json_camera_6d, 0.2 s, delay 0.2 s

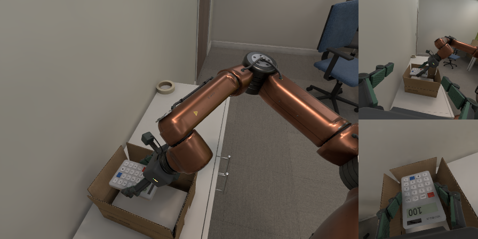R -133 176 670, -61 38 70, 36 -65 67, 99. L -217 222 325, 22 -49 84, 95 31 -6, 138. Camera 751, -2 -73 -68
{"right": {"position": [-0.133, 0.176, 0.670], "rotation": [-0.708, -0.659, -0.252, 0.362, -0.646, 0.672], "gripper": 0.099}, "left": {"position": [-0.217, 0.222, 0.325], "rotation": [0.233, -0.811, -0.537, 0.947, 0.314, -0.063], "gripper": 0.138}}

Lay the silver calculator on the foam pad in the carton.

{"right": {"position": [-0.130, 0.239, 0.729], "rotation": [-0.708, -0.659, -0.253, 0.361, -0.646, 0.673], "gripper": 0.090}, "left": {"position": [-0.217, 0.222, 0.326], "rotation": [0.234, -0.811, -0.537, 0.947, 0.315, -0.063], "gripper": 0.138}}
